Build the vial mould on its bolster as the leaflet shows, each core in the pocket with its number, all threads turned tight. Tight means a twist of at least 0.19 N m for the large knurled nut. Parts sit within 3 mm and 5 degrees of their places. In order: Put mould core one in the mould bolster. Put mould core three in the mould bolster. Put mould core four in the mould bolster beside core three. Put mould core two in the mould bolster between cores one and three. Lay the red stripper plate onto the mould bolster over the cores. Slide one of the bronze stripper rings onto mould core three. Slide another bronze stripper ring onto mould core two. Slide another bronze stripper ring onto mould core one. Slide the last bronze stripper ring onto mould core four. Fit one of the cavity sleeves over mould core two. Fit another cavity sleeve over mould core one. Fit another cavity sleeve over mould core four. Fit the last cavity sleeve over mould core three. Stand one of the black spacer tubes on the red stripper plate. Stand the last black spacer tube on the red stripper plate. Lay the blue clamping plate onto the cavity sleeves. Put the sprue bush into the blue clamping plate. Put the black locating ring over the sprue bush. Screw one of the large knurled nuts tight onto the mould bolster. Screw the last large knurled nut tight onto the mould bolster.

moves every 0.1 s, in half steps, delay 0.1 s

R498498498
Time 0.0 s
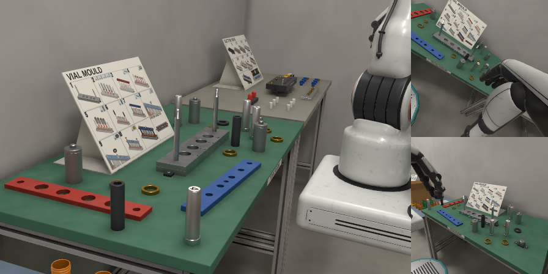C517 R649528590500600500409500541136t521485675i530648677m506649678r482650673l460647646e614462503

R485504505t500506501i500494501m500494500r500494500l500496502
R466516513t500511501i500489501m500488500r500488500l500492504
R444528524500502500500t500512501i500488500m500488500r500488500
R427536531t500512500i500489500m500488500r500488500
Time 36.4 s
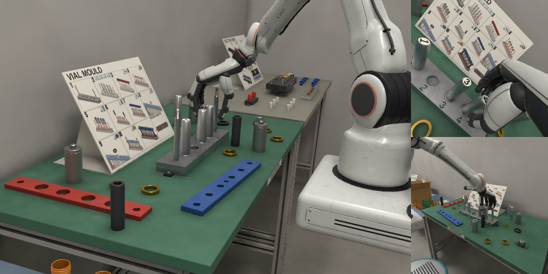C517 R509592613496600506402495518054t522529677i530604678m505604678r482605672l461608655e580473529

R496448503500502500500
R479430516500508500500
R459432531500514498500
R440456549498522498500
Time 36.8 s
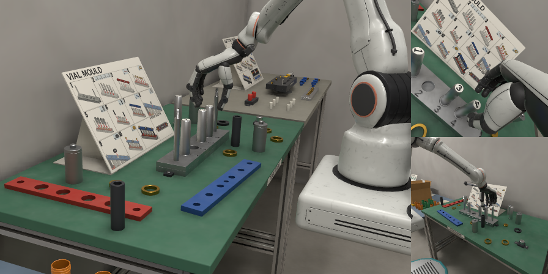C517 R507582615496600506402495521054t522529677i530604678m505604678r482605672l461608655e581471526

R431480565498528498500
R430496577498530500500
R437502584500530500500
R446504588500530500500
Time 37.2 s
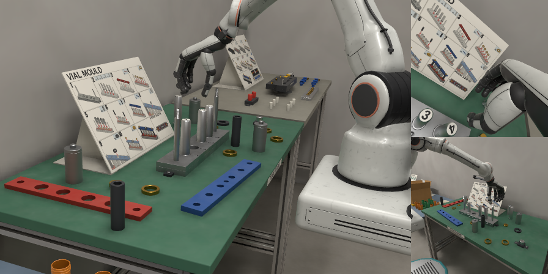C517 R493576628499600503408497539054t522529677i530605678m505604678r482605672l461608655e573477533

R453502593502530502500
R462504597502530502500
R471506591502528502500
R482510581502524502500
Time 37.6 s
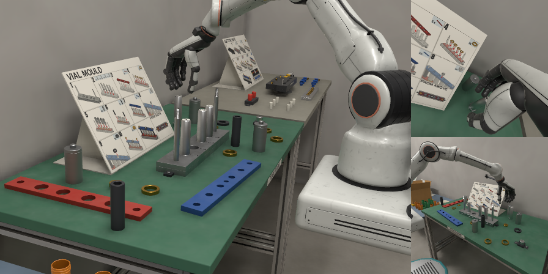C517 R483578648500600501419500559054t522529677i530605678m505604678r482605672l461608655e564492545

R489514567502520502500
R497520546502514502500
R499518525
R500510508504502501500
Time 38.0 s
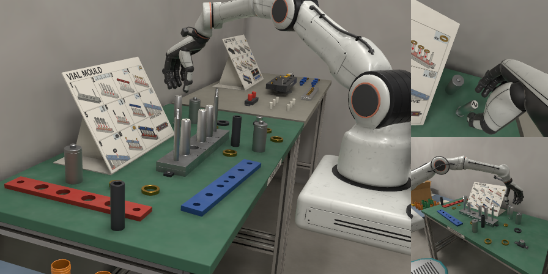C517 R480581663500600499429501570054t522529677i530605678m505604678r482605672l461608655e559509554

hold
R502498498
hold
R502502500t500504500i500497500m500495499r500496500l500496500
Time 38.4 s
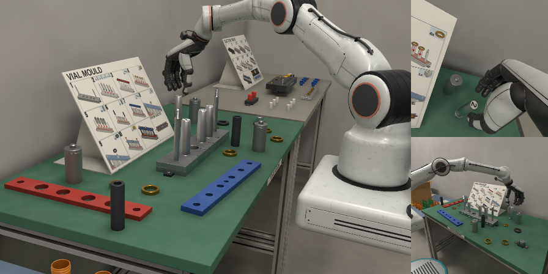C517 R480583664500600501430499571054t522529677i530605678m505604678r482605672l461608655e559510555

R502520498t500510500i500491500m500490499r500491500l500490500
R502538498t500512500i500489500m500488500r500488500l500488500
R502548498t500511500i500489500m500489500r500488500l501488500
R502546498t500510500i500489500m500488500r500488500l501488500
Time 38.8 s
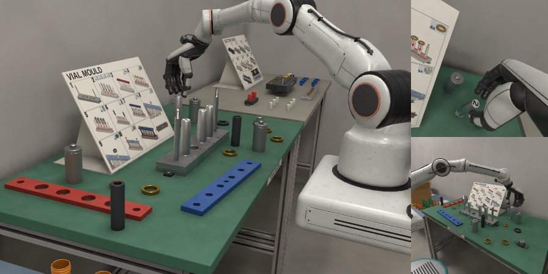C517 R480587665500600501430499571036t522538677i530596678m505594678r482596672l460598655e559511555

R502534498502500502500t499510500i500489500m500495500r500495500l500495500
R501522496t500502499i500499499m500500499r500497500l500498500
R501512496t502516494i499494497m501497498
Rt503530487i499487494m501492496
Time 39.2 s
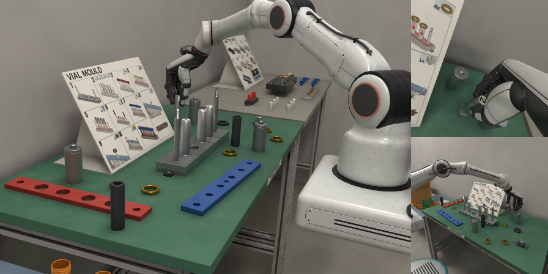C517 R480595665499600502430498571021t521545677i530587678m505588678r482586673l461588655e558512556

Rt504533486i499483494m501490496
Rt503533487i499481494m501487496l500499500
Rm501486495r500498500l500498500
hold
hold
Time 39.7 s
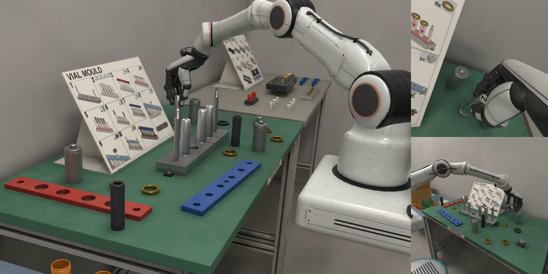C517 R480595665499600502430498571018t522549675i531587677m506588678r482584673l461587655e558512556

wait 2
R501494496
R500476490
R498452480500496500500t503528489i498484494m500488495
R493422463500492500500t502524491i498485495m500489495
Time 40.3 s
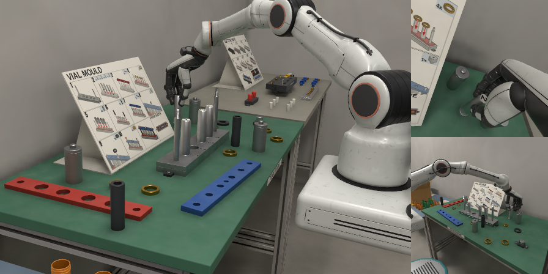C517 R480594663499600501429499571018t522549675i531587678m506588678r482583673l461586655e558511555

R491410447500488500500t503528490i498483494m501487495
R489406435500486500500t503532487i499481493m501487494
R492408430500484498500
R493410426500482498500
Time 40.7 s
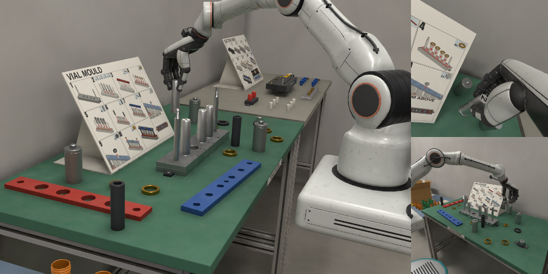C517 R478577652499600502423498564018t522549675i530587678m505588678r482583673l461586655e561498548

R496426421498482500500
R500458410498480500500m501486494
R507490401498476498500
R511512394498474498500
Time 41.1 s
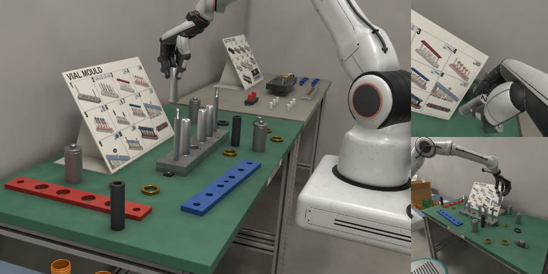C517 R477566634499600503415498552017t522549675i531587678m505588678r482583673l461586655e565484537

R518522396498476500500
R525526399496476501500
R531526400496476499500
R536524405498476498500
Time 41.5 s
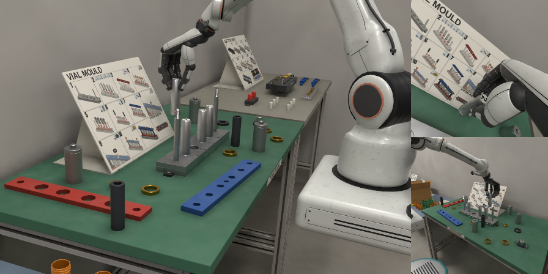C517 R481572612498600502407498536017t522549675i531587678m505588678r482583673l461586655e571474525

R542524406498476498500
R547526407498476498500
R548526415496476499500
R545526430496480499500
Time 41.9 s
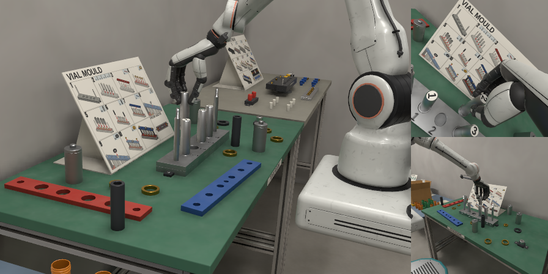C517 R490578592499600503402498519017t522549675i531587678m505588678r482583673l461586655e577467516

R536526448496486499500
R525526464498492498500
R515520483498496500500
R507508493498498500500
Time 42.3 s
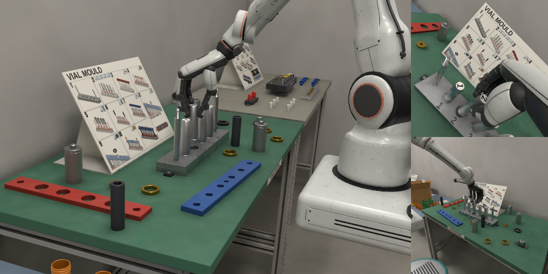C517 R497585582499600502400498510017t522549675i531587678m505588678r482583673l461586655e581465512

hold
hold
hold
R502498500500500502500
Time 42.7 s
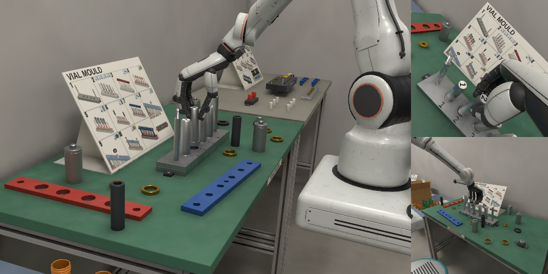C517 R497586582499600501400499509017t522549675i531587678m505588678r482583673l461586655e580465512

R504502499501500506500
R506506499504500507500
R506506499503500505500
R504504497
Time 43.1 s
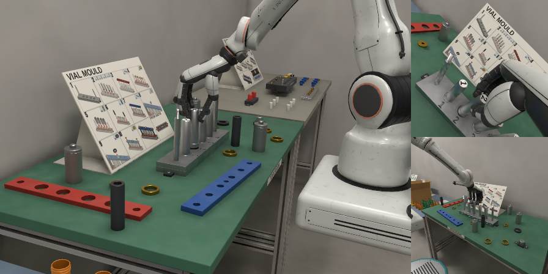C517 R498588582495600503401495509017t522549675i531587678m505588678r482583673l461586655e581465513

R502506498t502531488i498481493m502485494
R502506500
R502506500
R502504498
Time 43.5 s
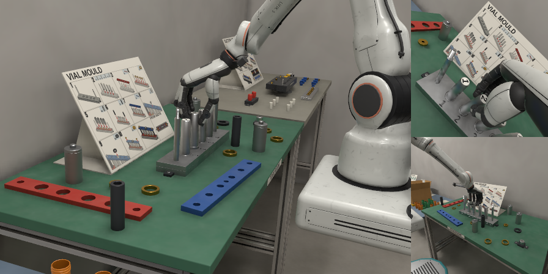C517 R498590582495600502401494509017t522549675i530587678m505588678r482583673l461586655e580466514

R502504498
R502502498
hold
R502498500
hold
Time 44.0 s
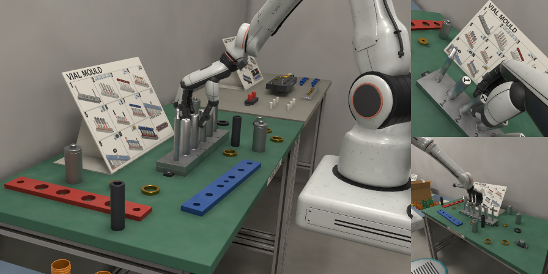C517 R498592582494600502401494509017t522549675i530587678m506588678r482583673l461586655e580466515

R502494500
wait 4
R502500498t501516495i499490497m501492497
Rt501500500i500499500m500499500
R502502500t500499500i500501500m500501500r500501500l500501500
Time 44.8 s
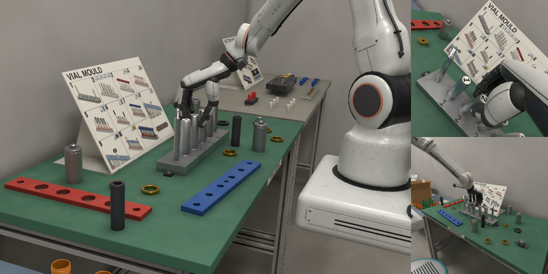C517 R498592582494600502401494509018t522548676i531587678m506588678r482583673l461586655e580466515

Rt500499500i500502500m500502500r500502500l500502500
Rt500499500i500502500m500502500r500503500l500503500
Rt500498500i500502500m500503500r500503500l500503500
Rt499490500i499509500m500507499r500513500l500512500
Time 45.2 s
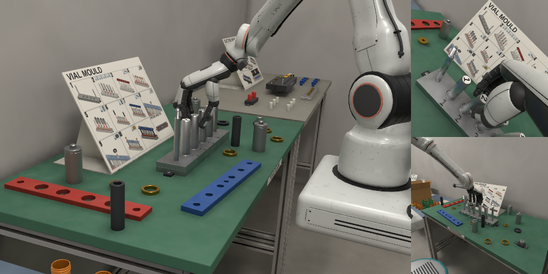C517 R498592582495600503401494509024t523546676i531590678m505591679r482586673l461589655e579466515

Rt499485500i499514500m500512499l500517500
Rt499482501i499517500m500515500r501513500l500519500
Rt500485501i500513500m500513500r500515500l500515500
Ri500506500r500513500
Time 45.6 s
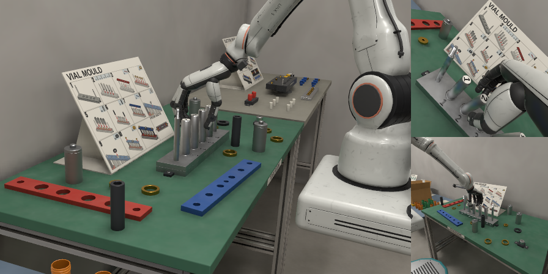C517 R498592582495600503401494509058t521528677i530608678m505606678r483601673l461610655e579466515

hold
hold
hold
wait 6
R500484498
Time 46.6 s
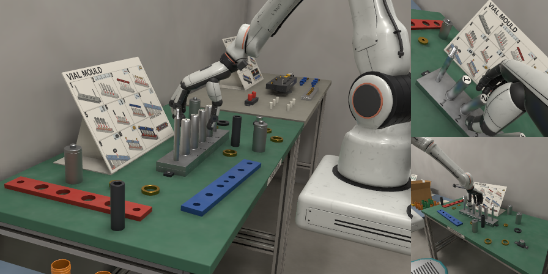C517 R498592582495600503401494509068t522522677i530611678m505611678r482612673l461615655e579466515

R499460496
R491438485500494500500
R477426466500486500500
R459430449500478498500
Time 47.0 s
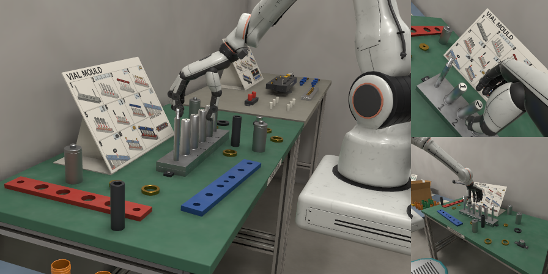C517 R496583580494600503400494506068t522522677i530611678m505611678r482612673l461615655e582465511

R446440433500470498500
R440450426498466498500
R440454424498466498500
R438458423498466498500
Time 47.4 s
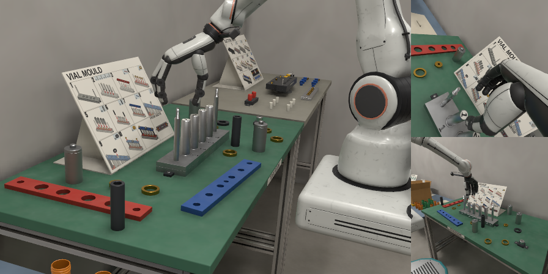C517 R484570565495600502401496483068t522522677i530611678m505611678r482612673l461615655e581463506

R437464421498466498500
R435486419498466500500
R437516421498466500500
R440540422498466500500
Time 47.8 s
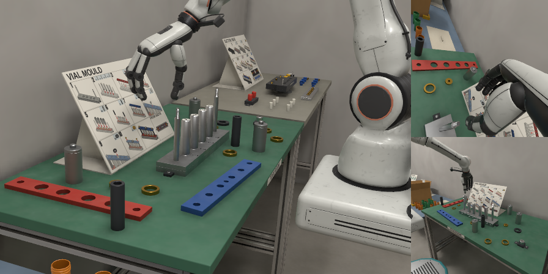C517 R470565548497600501409497459068t522522677i530611678m505611678r482612673l461615655e576464505

R442550426498468500500
R442554426496468501500
R442554426496468501500
R443556428498470502500
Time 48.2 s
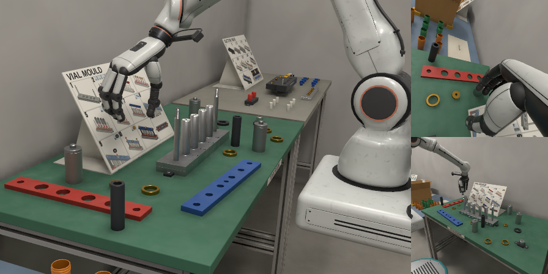C517 R457576532498600500422499437068t522522677i530611678m505611678r482612673l461615655e563470508

R442556426500470502500
R442558426500468502500
R445556427498468502500
R445556427498468500500
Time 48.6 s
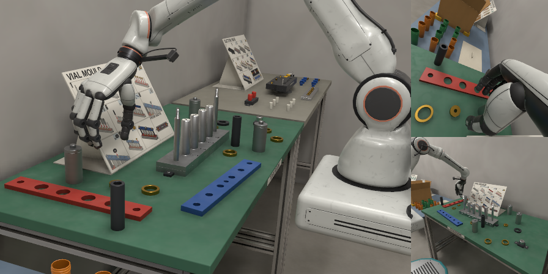C517 R444588516499600500439500421068t522522677i530611678m505611678r482612673l461615655e548479508

R445554427498470500500
R450554435500472502500
R458550445500478502500
R470542463498484502500
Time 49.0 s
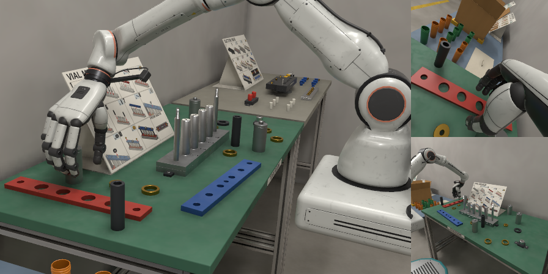C517 R433600501500600501459501409068t522522677i530611678m505611678r482612673l461615655e533492506

R484534479498490502500
R494524491
hold
R502500500498500502500
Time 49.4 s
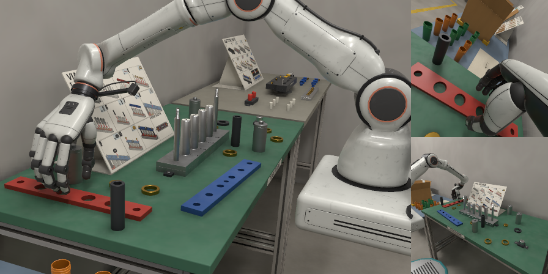C517 R429607497500600500464500407068t522522677i530611678m505611678r482612673l461615655e527500505

hold
hold
hold
hold
R503498504
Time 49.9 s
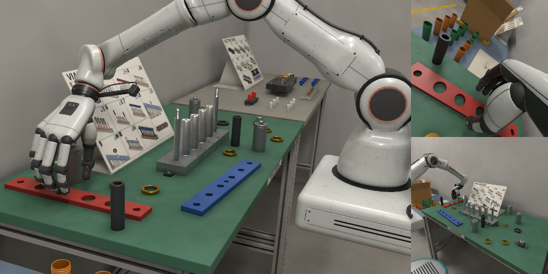C517 R429607497499600500464499407068t522522677i530611678m505611678r482612673l461615655e527500505

R503498505
hold
hold
hold
R502518500
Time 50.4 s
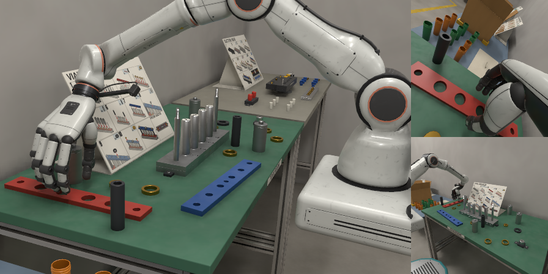C517 R429607497499600500464499407068t522522677i530611678m505611678r482612673l461615655e527500505

R502536500
R504540499
R502528500500500502500
R502516500
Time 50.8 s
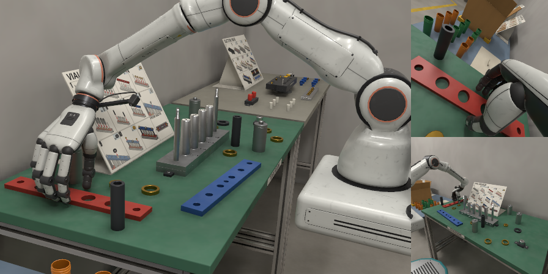C517 R429614497500600500464500407068t522522677i530611678m505611678r482612673l461615655e525503506

hold
hold
Rt500507500i500494500m500494500r500494500l500496500
Rt499513500i500489500m500489500r500489500l500490500
Rt499514500i500488500m500488500r500488500l500489500
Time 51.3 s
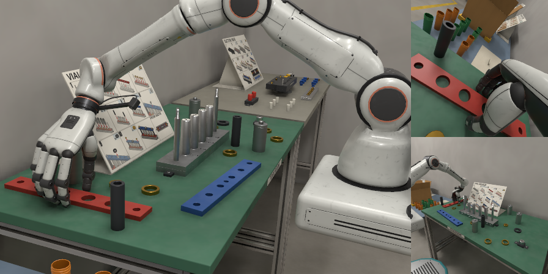C517 R429615497499600500464500407067t522522677i530610678m505609678r482610673l461614655e525503506

Rt500501499i500501500m500501500r500495500
Rt501513497i500496499m500499499l500498500
Rt502528493i499488497m501495498r500498499
Rt503538489i499481495m501491497r500495499
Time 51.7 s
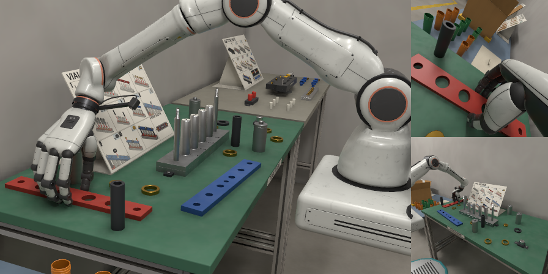C517 R429615497499600500464500407054t521529676i530603678m505604678r482601673l461603655e525503506

Rt503535490
Rt503537489i500478495m500488497l500497500
hold
Rt503537489
Rr501495499
hold
Rr500512500l501513499
Rr500513501
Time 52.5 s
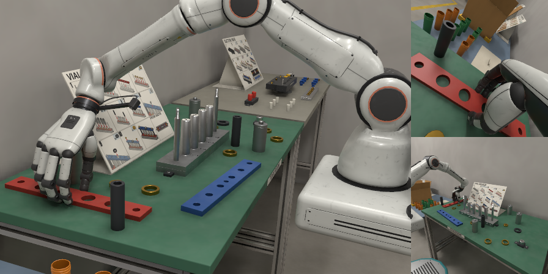C517 R429615497499600500465500407050t522532676i530602678m506603678r483600672l461601655e525503506

Rr500513501l501510500
Ri499478495r500508500l500505500
Rr500503499l500504500
Rr500500499l499504500
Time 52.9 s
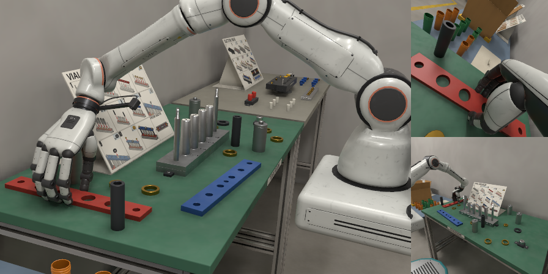C517 R429615497499600500464499407050t522532676i530603678m506603678r483615673l462615655e525503506

hold
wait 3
R506478501500502500500
R511452502
R519420502500504500500
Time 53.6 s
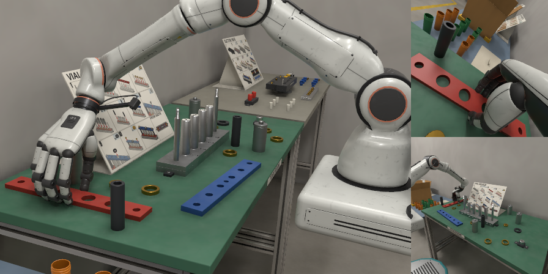C517 R429615497499600500464500407050t522532676i530603678m506603678r483616672l461619655e525503506

R527400505500508500500
R538400509500510500500
R543406510500512500500
R532442506500508498500
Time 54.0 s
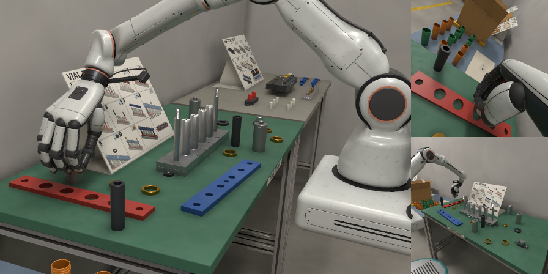C517 R434596498498600500459499409000t524566666i529582673m506591675r483616672l461619655e535489504

R513480504
hold
hold
R504498499
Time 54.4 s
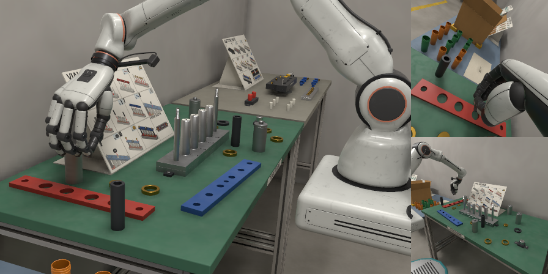C517 R438589499498600500456499410000t524567666i529583673m506591675r483616672l461619655e540484503

hold
R502498502
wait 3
R502500500t499496502i500505502m500503502r500495501l500494501
R496514501500498500500t497469510i501518505m500509503r500486500l500486500
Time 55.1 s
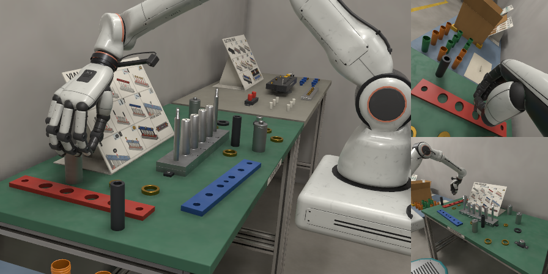C517 R438589499499600500456500410000t524566666i529583674m506591675r483615672l461619655e540484503

R490530500500496500500t497461510i501522504m500514503r500493500l500493500
R484548499500494500500t498465506i500521502m500516501r500503500l500504499
R479556498500494502500
R480554500500494502500
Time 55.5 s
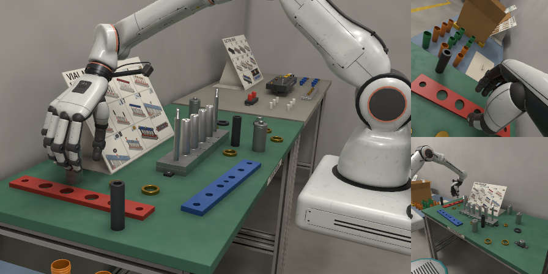C517 R435597499499600500459500409062t521526676i530609678m506609678r483610673l460613655e535489504

R484546499
R490532500500496502500
R494520501
R498510500
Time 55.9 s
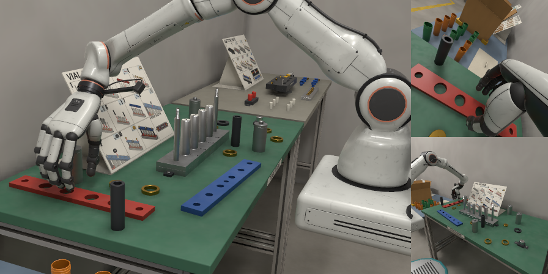C517 R431606499499600500463500407068t521522676i530611678m506611678r483612673l460615655e529497505

R500502500
R502498502498500500500
hold
R502498502500500500500
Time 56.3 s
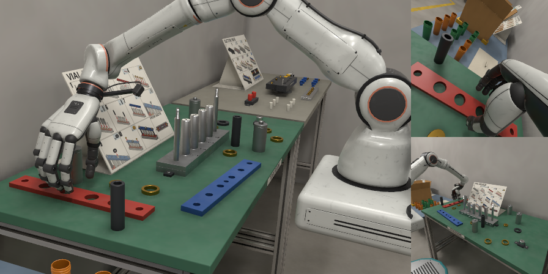C517 R431607499499600500463499407068t521522676i530611678m506611678r483612673l460615655e528498506

hold
R502500500
R502518500
R502538500
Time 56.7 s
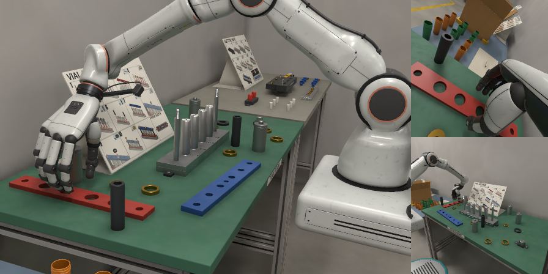C517 R431608499499600500463500407068t521522676i530611678m506611678r483612673l460615655e528498506

R502540502
R502528502
R502514502
hold
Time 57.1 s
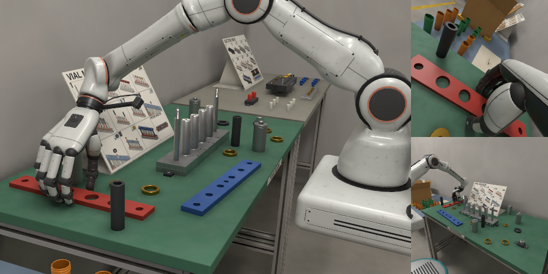C517 R431615499499600500463500407068t521522676i530611678m506611678r483612673l460615655e526502506

hold
Rt500507500i500494500m500495500r500494500l500493500
Rt500513500i500488500m500489500r500489500l500487500
Rt500513500i500487500m500488500r500488500l500487500
Rt501506499i500496499m500499499r500495500l501496500
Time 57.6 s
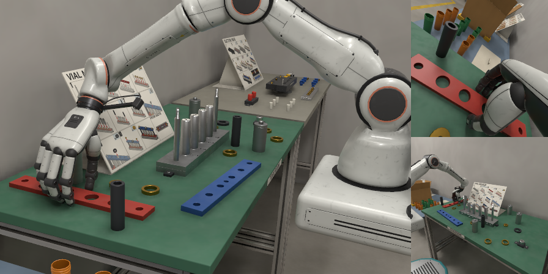C517 R431615499499600500463500407057t521527677i530605678m506606678r483605673l460607655e526502506

Rt502519495i500491497m500498498r500497499
Rt503534491i499484496m500494498r500497499
Rt503538489i499481496m500491498r500495499
Rt503538489i499479495m500489497
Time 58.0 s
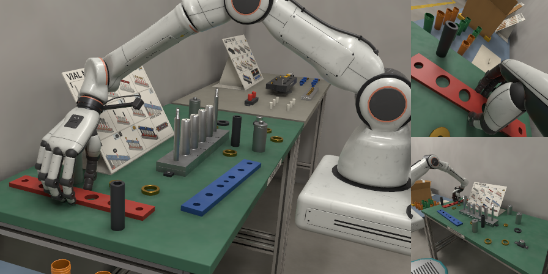C517 R431615499499600500463500407051t521531676i530603678m506603677r482601673l461603655e526502506

Ri500478495l500497500
hold
hold
Rt503538489r501512500l501511500
hold
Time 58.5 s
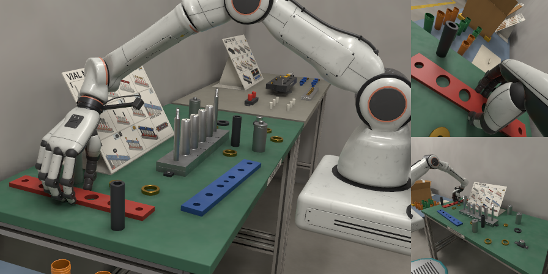C517 R431615499499600500463500407050t521532676i530603678m506603677r482601673l461601655e526502506

Rr502513500l501510500
Rr500509500l499506500
Rr499503500l499505500
Rl499505500
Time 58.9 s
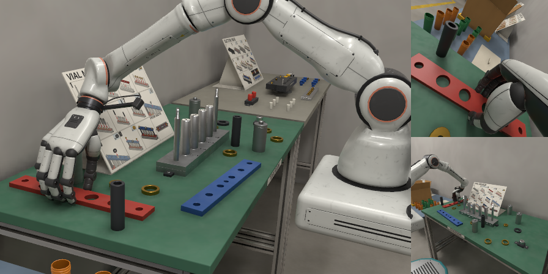C517 R431615499499600500463500407050t521532676i530603678m506603677r483617673l462615655e526502506

hold
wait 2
R502476500
R502450500
R500418500
